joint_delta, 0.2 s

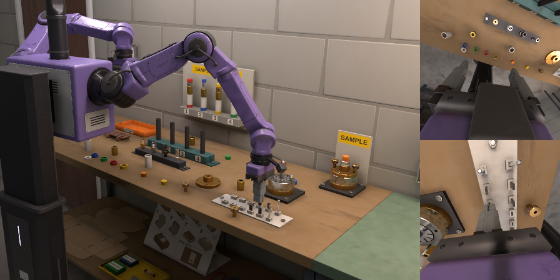R joints 149 48 -52 93 11 -37 -139, 256 -663 41, 0 0 -100, -99 16 0, 2. L joints 129 21 78 110 95 98 -127, 359 -4 307, 0 0 -100, 0 -100 0, 94. Torso joints 780. Base. Camera -957 -1215 646, 81 50 -30, 53 -85 2

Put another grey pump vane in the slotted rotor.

R499501501498500499500498 B500500500
